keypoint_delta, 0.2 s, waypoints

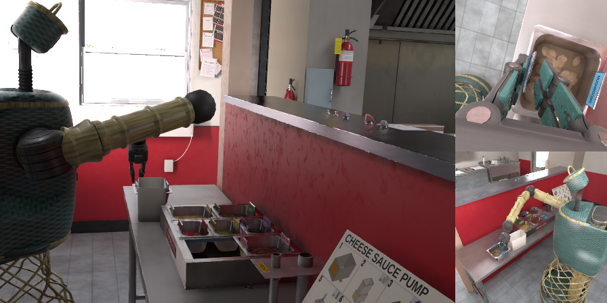R -374 508 2186, -9 93 35, 97 0 25, 21. Camera 630, 1 17 99, 100 -4 0

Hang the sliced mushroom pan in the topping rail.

R500529500501500500501500499
